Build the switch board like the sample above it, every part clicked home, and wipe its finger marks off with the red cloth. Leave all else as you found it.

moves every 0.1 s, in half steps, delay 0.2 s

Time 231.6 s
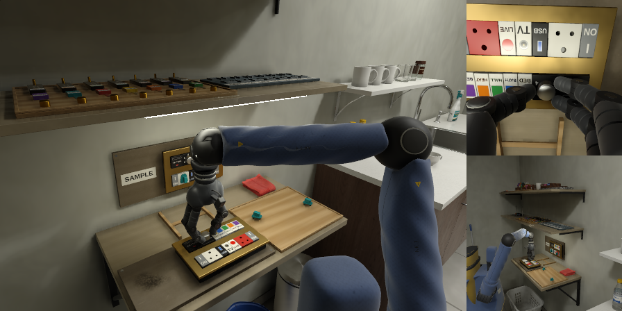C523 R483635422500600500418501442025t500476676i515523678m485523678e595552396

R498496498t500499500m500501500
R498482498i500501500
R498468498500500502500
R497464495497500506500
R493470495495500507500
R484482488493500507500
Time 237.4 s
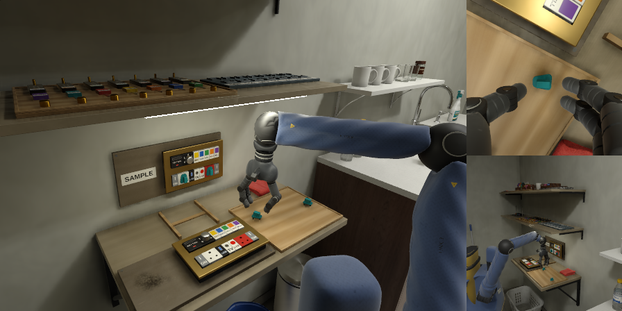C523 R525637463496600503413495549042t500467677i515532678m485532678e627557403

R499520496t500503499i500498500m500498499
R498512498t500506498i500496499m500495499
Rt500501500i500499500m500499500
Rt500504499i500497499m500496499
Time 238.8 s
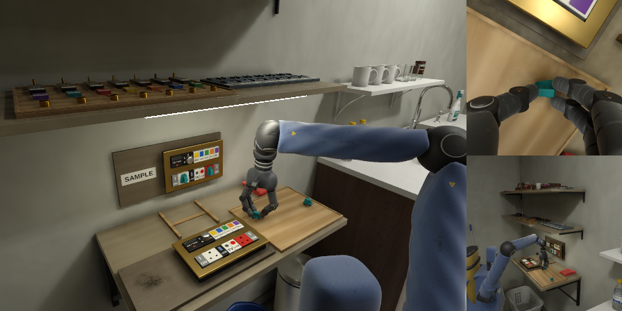C523 R525642462496600502410495543017t500481676i515520678m485520678e629558404

R467456449500436498500e472472452
R463462445500428498500e471472448
R461472442500426500500e479486475
R463480443498424500500e485494490
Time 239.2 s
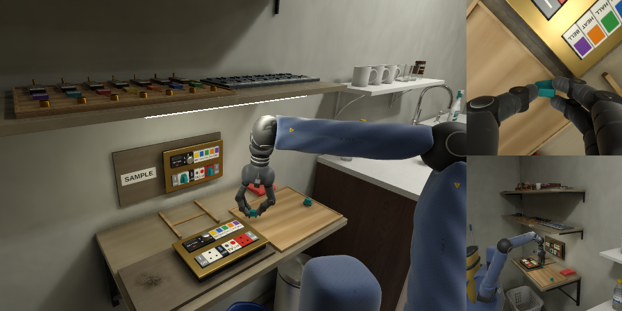C523 R519634453495600501400495505017t500481676i515520678m485520678e623552394

R465490445498424500500
R461496442500424500500e482496498
R460496440500424500500e482496498
R461498442498424500500e480498501
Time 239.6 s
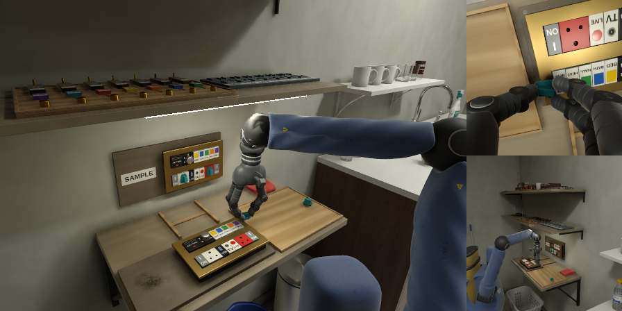C523 R512631441496600498413496451017t500481676i515520678m485520678e619550391

R461498442498424500500e478498499
R461498442500424500500e477496493
R461496442500424500500e474496497
R462496440500424500500e473494490
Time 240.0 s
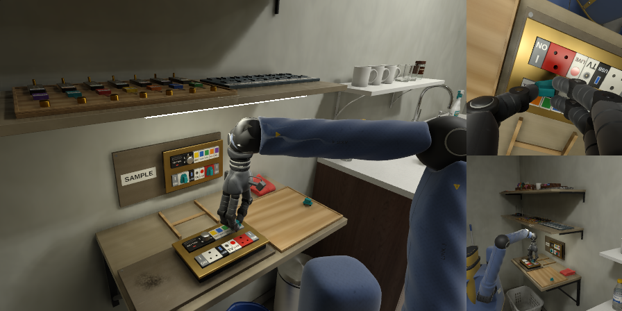C523 R504631429498600495453495412017t500481676i515520678m485520678e614549389

R461500442498426500500e471496494
R462498440498426500500e471496490
R465498447500428500500e473498494
R469498449500434500500e474498497
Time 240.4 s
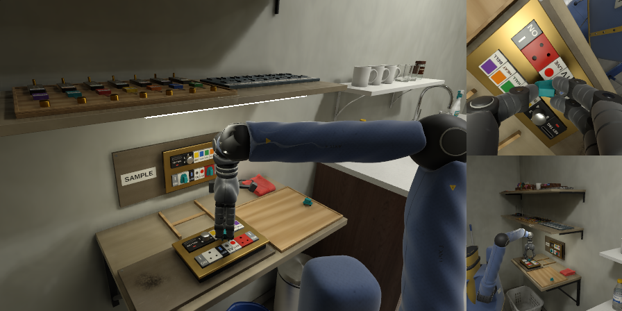C523 R496631417501600495508495400013t500483675i515519677m485518678e607547386

R473498458498446500500
R478500467498458500500e482500498
R483500476500472500500e488504511
R490500486500482502500t500504499m500498499e494506517
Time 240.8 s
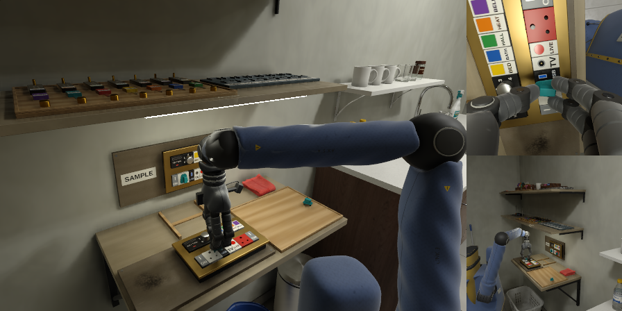C523 R490631407504600496550494414012t500483675i515519677m485516677e602547384

R495500493t500503499i500497499m500499499e498504512
Re499502506
R498498498500500500500m500499500
hold
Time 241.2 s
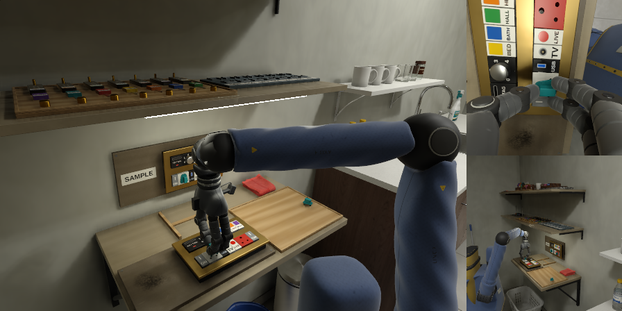C523 R488631405503600496560495420013t500482675i515519677m485516677e601547386

R498498498
R496498497500502500500
R496498499
R496500499
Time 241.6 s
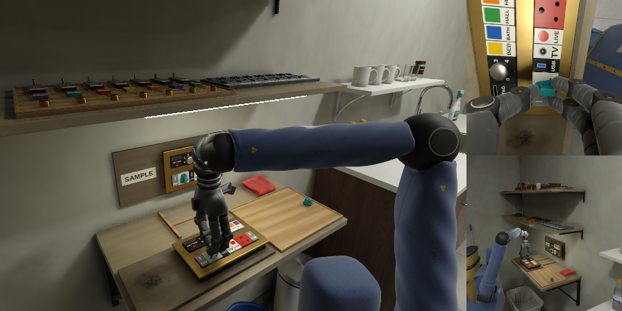C523 R488631405503600496560494420013t500483675i515519677m485516677e601547386

hold
R498502498
R498504498
R498504498
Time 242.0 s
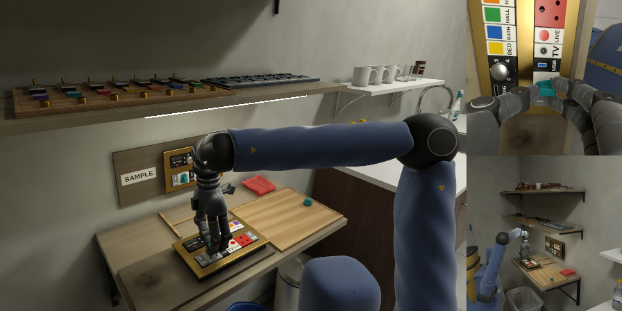C523 R488631405503600496560494420013t500483675i515519677m485516677e601548386

R498504498
R498506498
R498506498
R498504498
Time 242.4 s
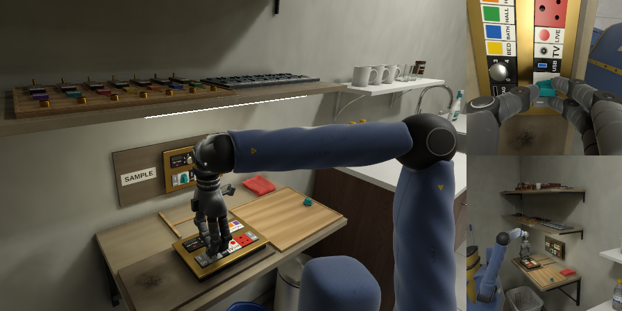C523 R488632405503600496560495420013t500483675i515519677m485516677e601548388

hold
hold
hold
R498504498
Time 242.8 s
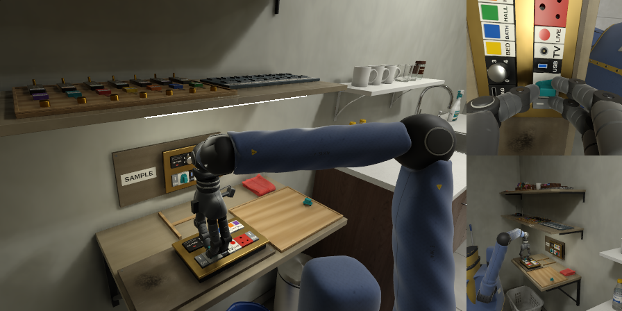C523 R488633405503600495560494420013t500483675i515519677m485516677e601548388

R498508498
R498514500
R498518498
R498526498t500504499i500496499
R498532500t500505499i500495500m500498500
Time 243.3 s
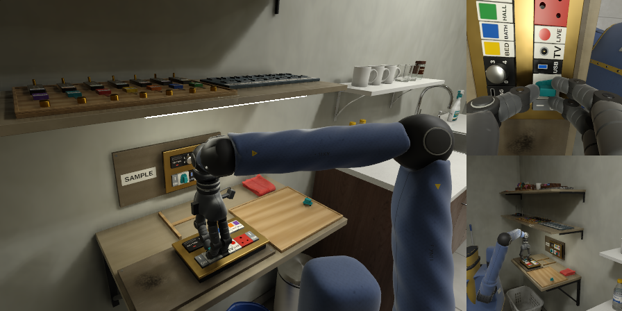C523 R488635405503600495560494420013t500483675i515519677m485516677e601549390

R496532499t500506498i500495500m500497500
hold
hold
R498512498t500504499i500497501m500499501
